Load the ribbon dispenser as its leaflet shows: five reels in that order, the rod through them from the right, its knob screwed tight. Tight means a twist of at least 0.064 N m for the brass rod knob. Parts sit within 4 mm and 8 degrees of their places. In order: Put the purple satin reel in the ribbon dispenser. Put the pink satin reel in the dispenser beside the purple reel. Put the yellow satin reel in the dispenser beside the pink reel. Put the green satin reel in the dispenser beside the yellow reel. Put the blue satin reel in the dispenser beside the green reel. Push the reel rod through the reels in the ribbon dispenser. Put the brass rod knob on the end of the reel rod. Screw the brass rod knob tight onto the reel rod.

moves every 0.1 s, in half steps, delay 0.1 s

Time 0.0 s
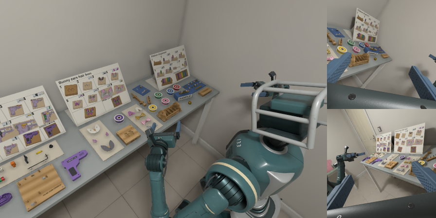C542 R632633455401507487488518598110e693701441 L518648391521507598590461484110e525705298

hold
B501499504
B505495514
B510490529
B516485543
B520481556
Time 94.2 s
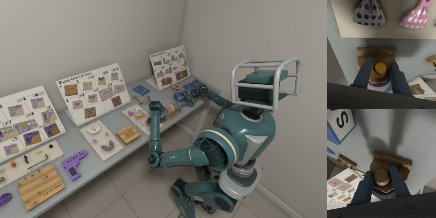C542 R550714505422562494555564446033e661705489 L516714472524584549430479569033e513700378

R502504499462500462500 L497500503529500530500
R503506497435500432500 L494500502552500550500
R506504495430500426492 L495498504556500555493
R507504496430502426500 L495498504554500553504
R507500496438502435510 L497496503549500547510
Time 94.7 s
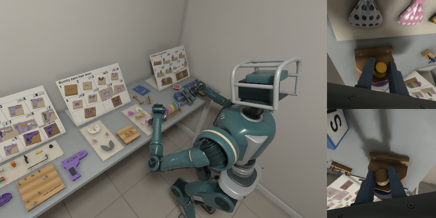C542 R550715504439576476568534434025e650700495 L516714473508575565437453562025e515704369

R502500499486502483508 L497500500512500511508
R497500503538500538500e561534479 L502502499469502471500
R497502505568500568500 L504500499448502450500
R495496507573500575500 L506502495444502445500
R495494504570500574500 L505502493444500445500
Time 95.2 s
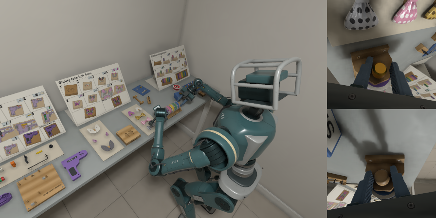C542 R550715505440576476568532434033e649700495 L516714473508575565438453562033e515704369

R497492503561500564485 L505500496451500453486
R498498501514500517500 L503498500488500489500
R502504499463500463500 L497500503528500529500
R503506497435500432500 L495500504552500550500e518546423
R506506495430502426492 L495498504556500555493
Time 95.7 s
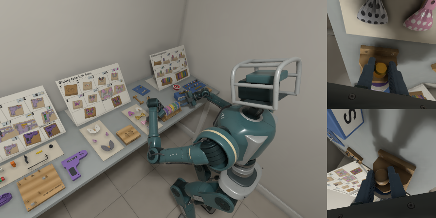C542 R550714505421561494555565447025e661705489 L516714472524584549430479569025e513699377

R506504495427502425500 L495496504556500555504
R506502495434502430500 L497496503552500550500
R505500496458500455500 L498496501535500534500
hold
R503500500
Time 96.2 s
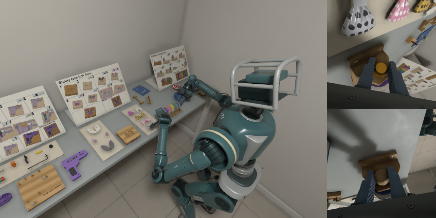C542 R551714504465580451571489431025e635693500 L516714473492558581452426547025e521710358

R501500502500500500500
hold
hold
hold
R498502504528500529510 L500502500479500479510
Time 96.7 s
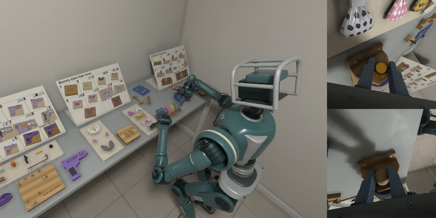C542 R551714503466580451571488431025e635693500 L516713473492557582453426547025e521710358

R495502507558500558508e592548475 L502504499456500456508
R495500504571500573500 L503504497444500445500
R493496504571500573500 L506504495444502445500
R494494502569498573500 L506502495444502445500
R497492503561498564485 L505500496451502453486
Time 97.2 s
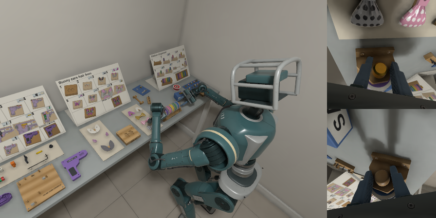C542 R550714505426566490559557443033e656703493 L516714472520582554432472568033e515703373

R498496501514500517500 L502498499488500489500
R502504499462502462500 L497500503529498530500
R503506497434500433500 L494500502553498552500
R506506495427500425492 L495498504557500556493
R506504495429502424500 L495496504556500555504
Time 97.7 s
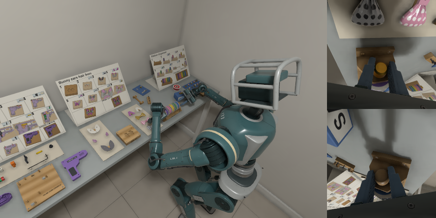C542 R550714505434573481565542437025e656703492 L516714473512578561435459564025e514702373

R506502495439502433510 L497496503548500549510
R502500499486500483508 L498498501511500512509
R497500503537500539500 L502502499472502471500
R498500507568502568500e612554461 L503500497450502448500
R495496504571500573500 L506502495444502445500
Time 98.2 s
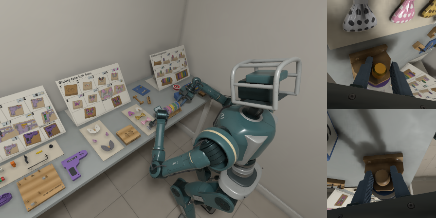C542 R551715504445578471570523432033e644697498 L516714473504572569440446559033e517707365

R493494504573500575500 L505502496441500445500
R495492504562500565485 L505500496451500453486
R501496502514500517500 L502500499488500489500
R503504500462500462500 L496500501529500530500
R504506499432500432500 L494500502553500552500
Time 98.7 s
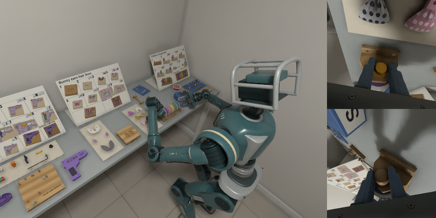C542 R550714505418557497550571451025e665707486 L516714472528585545430486570025e513698381

R506504498429502424492 L494498502556500555493
R507504496429502424500 L495496504556500555500
R507500496438502435510 L497496503548500549510
R503500500486502483508 L497498500513500512508
R497500503538500538500e561530482 L502502499472500471500
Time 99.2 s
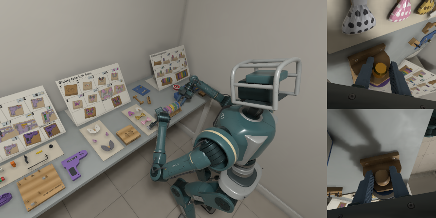C542 R551715504459581458572500430033e639695499 L516714473496563577447433552033e518708361

R497500505566500567500 L503500497450500451500
R494496505570500574500 L506502495446502447500
R493494504570500574500 L506502495444502445500
R496492501562500565485 L505500496451502453486
R498496501516500515500 L502498499488500489500
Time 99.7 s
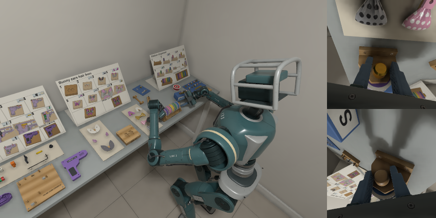C542 R550714505415553500547575454026e665707486 L517714472531585542429491570026e513697381

R502504499462500462500 L497500503528500529500
R505506496432500432500 L495500504553500552500
R507504496427502425492 L495498504557500556493
R507502496430502426500 L495498504556498555500
R507500496439500436510 L497496503548500546510
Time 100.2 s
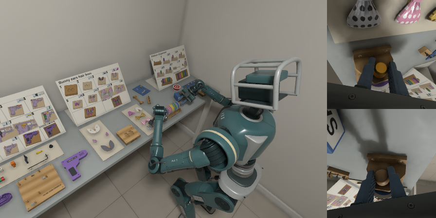C542 R550715504445578471569524432025e650700496 L516714473504572569440447560025e515704369

R503500500486500483508 L500498500512500511508
R497502503538502538500e562532480 L502502499469502471500
R497502505568502568500 L503502497448502450500
R495496504573500575500 L505502496444502445500
R494492505573500575500 L506502495444502445500
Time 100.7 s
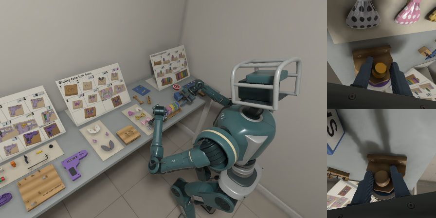C542 R550715505435574481565541436033e650700496 L516714473512578562435459564033e515704368

R495492504562500565485 L505500496451502453486
R498498501513500515500 L502500499488500489500
R502504499462500462500 L497500503528498529500
R503506497434500433500 L495500504552498550500
R506506495427500425500 L495498504556500555493
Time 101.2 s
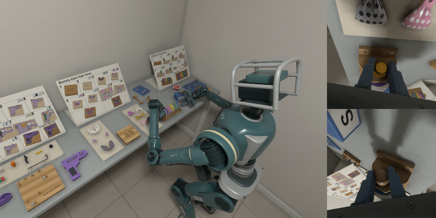C542 R550714505425566490558558443024e661705489 L516714472520582553432473568025e512699377

R506504495427502425493 L495498504556500555504
R506500495438502435510 L497496503548500549510
R502500499487502485509 L499500498511500512508
R497500503538500538500e561530482 L502502499472502471500
R497502505568500568500 L504500499450502448500
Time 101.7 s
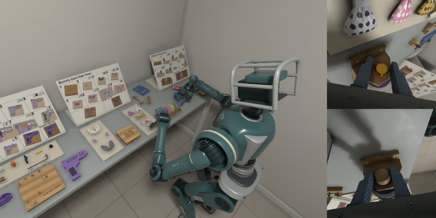C542 R551715504455581461571506430033e639694500 L515714473497566575446436554033e518708361

R494496505573500575500 L505502496443502444500
R494492505570500574500 L503502495444500445500
R497492503562500565485 L505498496451500453486
R498498501514500517500 L504498499488500489500
R502504499462500462500 L498500501529500530500
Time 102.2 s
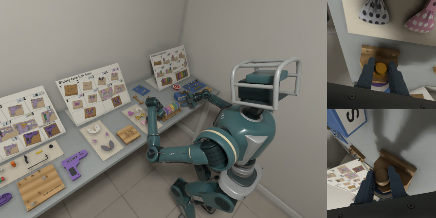C542 R550714505414551502545578456025e666706486 L516714472533585541429494570025e512697381

R505506496434500430500 L495500504553500552500
R506504495430502426492 L495498504556500555493
R506504495427502425500 L495496504556500555504
R506500495434500430500 L497494503552500550500
R505498496458500455500 L500496503533500532500
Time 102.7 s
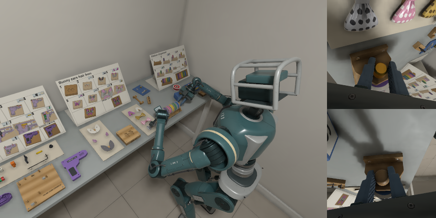C542 R551715504455580461571506430025e644697498 L516714473498566575445436554025e515705364

L501496502515500514500
hold
hold
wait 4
R500504500
hold
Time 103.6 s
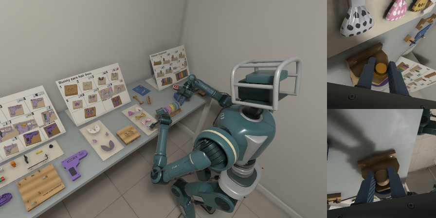C542 R551714504466580451571488431025e635692500 L515713473491557582453425547025e519709358

hold
hold
R498502504528500529510e545526488 L502504499477500477510
R497502505556500558508 L503506497456500456508
R494500505570500572500 L503502497446502447500
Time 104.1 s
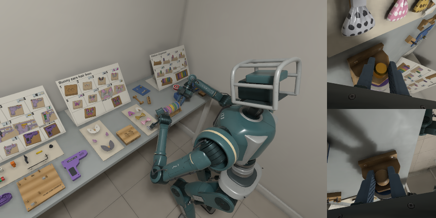C542 R551715504460581456571498430027e638694500 L516714473494562578449431551030e517707360

R493494504571500573500 L505504496444502445500
R493492504571498573500 L505502496444500445500
R497492503562498565485 L505500496452500451485
R498496501513500515500 L502498499489500488500
R502504499462502462500 L496500501528500529500
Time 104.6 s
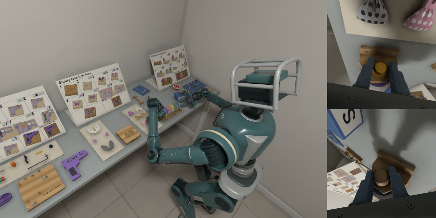C542 R550714505415553500547575454026e665706487 L517714472531585543429491570025e512697380

R505506496434502430500 L494500502552500553500
R507506496429500427500 L495498504556500555492
R507504496427500425490 L495498504556500555500
R507502496439502436510 L497496503548500546510
R503500500488502484508 L497498500512500511508
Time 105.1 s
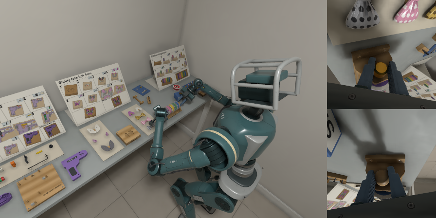C542 R551715504455580460572506431025e639694500 L516714473498566575445436554025e517707361

R497500503538502538500e564532482 L502502499471500472500
R497500505568500568500 L503502497450502451500
R494496505571500573500 L506504495444502445500
R493494504573498575500 L505502496443502444500
R497492503562498565485 L506498498451502453486
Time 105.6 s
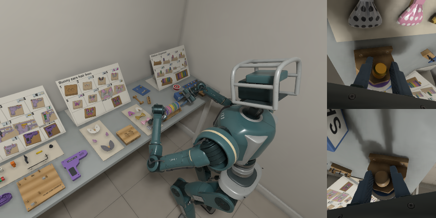C542 R550715505431571486562549439033e656702494 L516714472516580558433465566033e513701372

R501498502516500518500 L502498499488500489500
R502504499463502463500 L497500500528498529500
R505506496434500430500 L496500501552498550500
R507506496427500425500 L495498504557500556492
R507504496427502425490 L495496504556500555500
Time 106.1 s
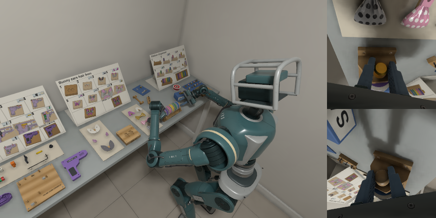C542 R550715505430570486562550440025e656702493 L516714472516580557433466566025e512700372

R507500496438502435510 L497494503548500549510
R503500500487502482509 L497498500512500514508
R498500504538502538500e564532479 L503502497472502471500
R497502505568500568500 L504500499450502448500
R494496505573500575500 L506502498444502445500
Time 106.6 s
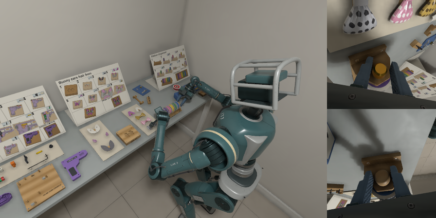C542 R551715504450580466571515431034e644696498 L515714473501569572442441557033e515705364

R493494504573498575500 L503502495443502446500
R496492501561498564484 L505500493452502454485
R500498500514500517500 L502498499488500489500
R502504499462502462500 L497500503529498528500
R505506496432502432500 L495500504552498550500
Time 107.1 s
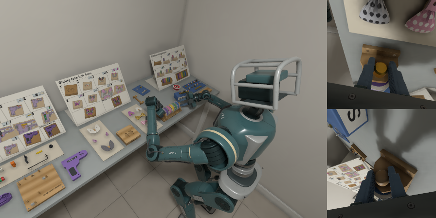C542 R550714505415553500547575454025e666706486 L516714472531585542430491570025e511696380

R506504495427500425500 L495500504556500555491
R507504496427500425500 L495498504557500556500
R507500496434500430490 L497496503553500552500
R506498498459502456500 L498496501533500532500
R503500500486502483500
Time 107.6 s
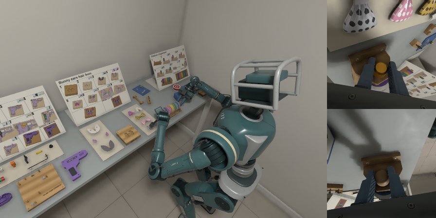C542 R551715504460580456572498431024e638694500 L516714473495562579448431551025e516706360

hold
R501502502
hold
hold
R498502504529500528510 L502504499479500479510
R497502505557500556509e594546477 L503506497456500459508
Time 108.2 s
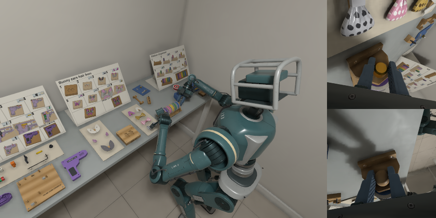C542 R551715504465580452571490430024e638693500 L516714473492558581451427548025e517707359

R495500504571498573500 L503504497443502446500
R493496504571498576500 L505502496444502445500
R493494504571500576500 L505500496444500445500
R497492503561500564483 L506500495452500454484
R498496501514500517500 L502498499488500489500
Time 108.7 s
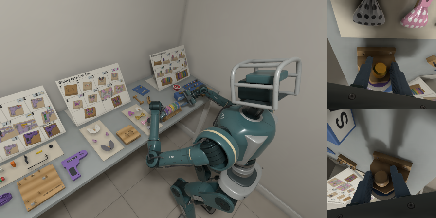C542 R550715505422562494555564447033e662704490 L516714472524584550430479569033e511698376

R502504499462500462500 L496502501529500528500
R505506496434500430500 L495500504552500550500
R506506495430500426500 L494500502554500553500
R507504496430500426500 L495498504556500555500
R506502495433500429500 L495496504552500553500
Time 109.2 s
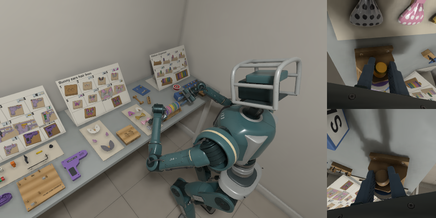C542 R550715505439576476567534434025e650699496 L516714473508576565437454562025e513702368

R505498496456502453500 L498494501536500535500
L500496500516502515490
hold
L500498500501500502500
hold
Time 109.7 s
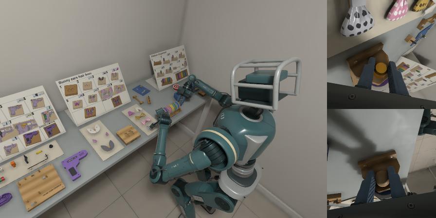C542 R551715504466580451571488430025e635692501 L516714473492558581452426548024e517707358

hold
hold
R501500502499500498520 L500500500500500500520
hold
L500500500
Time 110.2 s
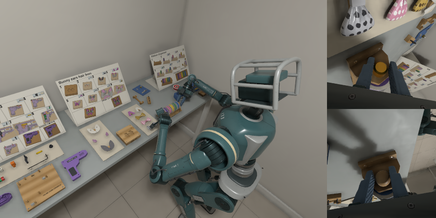C542 R551715504466580451571488430033e635692501 L516713473492557581452426547032e517708358

hold
hold
hold
R501492502 L503496495
R504476507 L505488485
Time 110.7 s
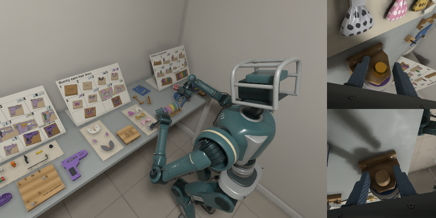C542 R551715504466580451571487430045e635692501 L516713473492557582452426547044e517708358

R506454513503500503503 L508476472499500498500
R507432515505500506500e508468522 L510466460493500495500
R509418513508500509500e512460526 L510454454487500488503
R511408509509500511500e515458527 L509446452481500482500
R512416505509500511500e517462522 L503440455479502479500
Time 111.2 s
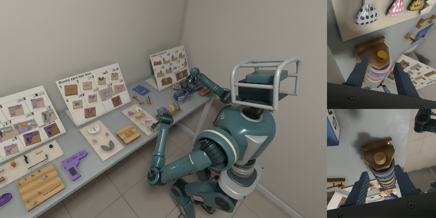C542 R553699507462580454571494430048e637686505 L518705464495562578448432551047e515705354

R511436501509500508500 L500436457476502478500
R507462499 L498438467479500481500
R503484500501500502500 L497454479484500485500
L495472488491500489500
hold
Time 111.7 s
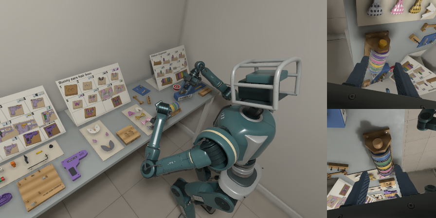C542 R555687507458581459571501430048e639680508 L518691456507574566438451561047e506696359

L500496500
hold
hold
hold
hold
